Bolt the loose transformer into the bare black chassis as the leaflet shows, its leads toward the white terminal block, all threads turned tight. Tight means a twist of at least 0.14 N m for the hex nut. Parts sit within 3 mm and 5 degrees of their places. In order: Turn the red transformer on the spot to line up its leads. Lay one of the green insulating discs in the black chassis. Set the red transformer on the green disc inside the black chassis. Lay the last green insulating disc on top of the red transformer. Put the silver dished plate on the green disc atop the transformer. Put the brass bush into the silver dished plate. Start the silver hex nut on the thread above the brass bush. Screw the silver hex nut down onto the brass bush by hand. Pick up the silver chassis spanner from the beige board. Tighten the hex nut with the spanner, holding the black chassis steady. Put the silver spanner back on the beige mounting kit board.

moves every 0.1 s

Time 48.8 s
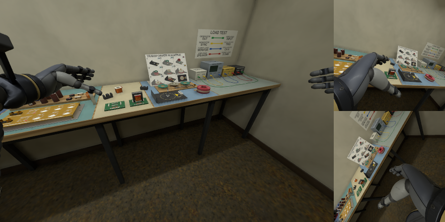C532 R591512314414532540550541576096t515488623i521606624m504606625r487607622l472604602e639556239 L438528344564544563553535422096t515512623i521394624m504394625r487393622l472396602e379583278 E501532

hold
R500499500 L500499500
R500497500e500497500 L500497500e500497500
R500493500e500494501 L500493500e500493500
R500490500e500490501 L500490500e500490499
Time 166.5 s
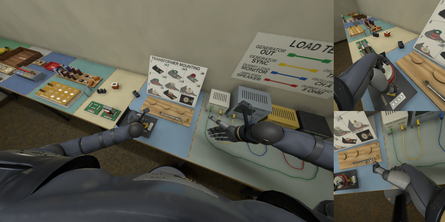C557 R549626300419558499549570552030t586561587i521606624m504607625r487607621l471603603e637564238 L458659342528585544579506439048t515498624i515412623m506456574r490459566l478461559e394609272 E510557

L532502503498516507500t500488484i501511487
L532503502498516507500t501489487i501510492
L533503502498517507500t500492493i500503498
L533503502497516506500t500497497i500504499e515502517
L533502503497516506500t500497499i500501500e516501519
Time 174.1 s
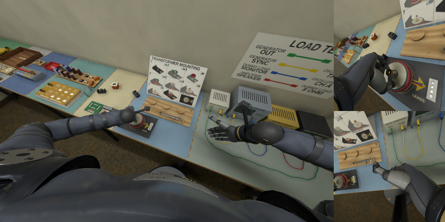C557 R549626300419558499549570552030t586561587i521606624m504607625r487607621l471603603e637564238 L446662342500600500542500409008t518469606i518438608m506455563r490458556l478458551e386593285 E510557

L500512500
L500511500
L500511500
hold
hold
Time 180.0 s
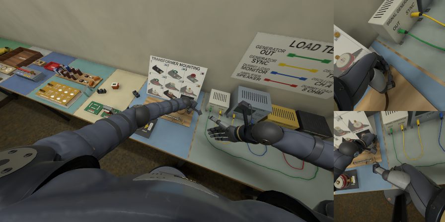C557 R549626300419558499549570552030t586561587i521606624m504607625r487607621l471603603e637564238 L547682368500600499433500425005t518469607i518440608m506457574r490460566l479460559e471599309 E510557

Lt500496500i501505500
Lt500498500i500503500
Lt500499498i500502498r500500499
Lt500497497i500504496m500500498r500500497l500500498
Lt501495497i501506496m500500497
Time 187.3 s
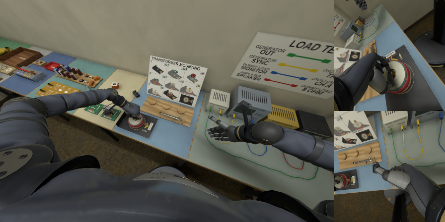C557 R549626300419558499549570552030t586561587i521606624m504607625r487607621l471603603e637564238 L447666343500600500407500536002t518466606i519443608m507455562r490457556l478458551e386576299 E510558

L500500500499551500500
L500500500499551500500
L500500500499543500500e530503523
L500500500500524500500
hold
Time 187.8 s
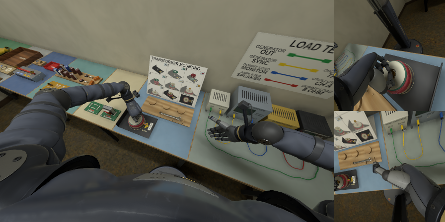C557 R549626300419558499549570552030t586561587i521606624m504607625r487607621l471603603e637564238 L447666342500600500450500587002t518466606i519443609m507455562r490457556l478458551e400578311 E510557

hold
Lt500495497i501508495
Lt500498499i500503498
Lt500501500i500499500
Lt500502500i500498500
Lt500504501i500497500
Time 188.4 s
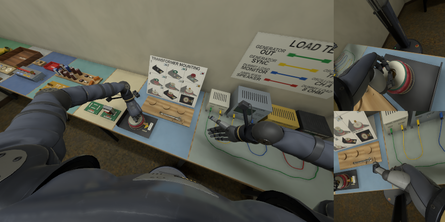C557 R549626300419558499549570552030t586561587i521606624m504607625r487607621l471603603e637564238 L447666342500600500450500587004t518468606i519441608m507455562r490457556l478458551e400578311 E510557

Lt500504500i500496500
Lt500501500
Li500497500m500501504r500502504l501502502
Li499498500m500501506l500501503
Lr500502507l501502506
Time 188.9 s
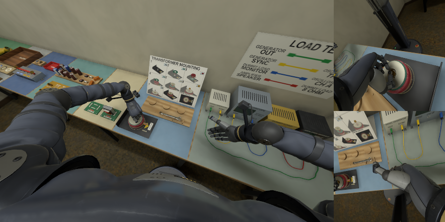C557 R549626300419558499549570552030t586561587i521606624m504607625r487607621l471603603e637564238 L447666342500600499450500587008t518469607i518437608m507456567r490459559l478459553e400578311 E510557

L500500500500499500500i499500499m500500506r500500504l500500504
L500500500500482500500m500500506r500500503l500500502
L500500500500459501500r500500502l500500502
L498500500500447501500r500500502e465493472
L498500501500444500500m500500502r500500502
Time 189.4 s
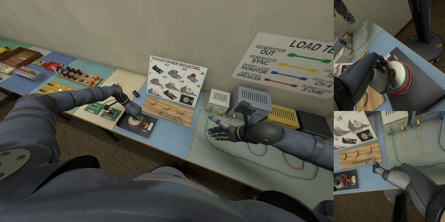C557 R549626300419558499549570552030t586561587i521606624m504607625r487607621l471603603e637564237 L447666343499600499410499543007t518469607i518437608m507456573r490459564l478460558e391577304 E510557

L498500501500443499500r500500502l501500501
L499500500500444499500e472485473
L500499500501457500500r500501501
L500499500501472500500l500501501
L500500500500480500500e495490498
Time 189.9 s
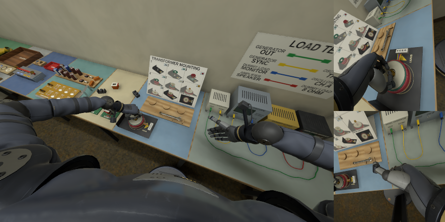C557 R549626300419558499549570552030t586561587i521606624m504607625r487607621l471603603e637564238 L447666343500600499404499471007t518469607i518437608m507457574r490460566l479460559e379571293 E510557

L499500501500483500500
L499500500500483500500
L500500499500483500500
L501499499500483500500e496502493
L500500499500482500500
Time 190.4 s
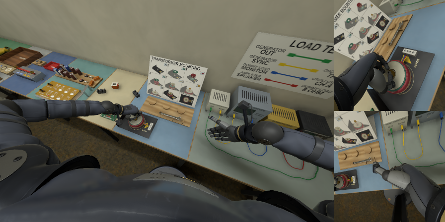C557 R549626300419558499549570552030t586561587i521606624m504607625r487607621l471603603e637564237 L447666343500600498420499440007t518469607i518437608m507457574r490460566l478461559e378568292 E510557

L499500500500481500500
L499500501500480500500
L499500501500480500500
L499500501501480500500
L500500500501474501500
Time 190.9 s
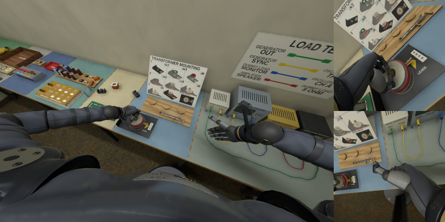C557 R549626300419558499549570552030t586561587i521606624m504607625r487607621l471603603e637564237 L446666343501600499448499414007t518469607i518437608m507457574r490460566l478461559e376575284 E510557

L500500500500463501500
L499499500500454500500
L499500500501448500500e518531503
L500500500500445501500
L501500500500444501500
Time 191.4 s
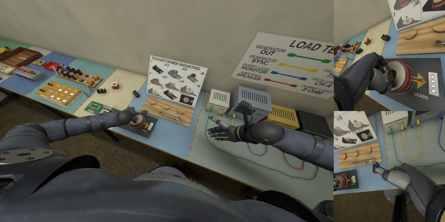C557 R549626300419558499549570552030t586561587i521606624m504607625r487607621l471603603e637564238 L446666343501600500526499404007t518469607i518437608m507457574r490460566l478461560e384591284 E510558

L501501499500444501500
L501501498499444501500e543535512
L501500498499446501500t499500500
L502500499499451501500
L503502498499456500500e530507520
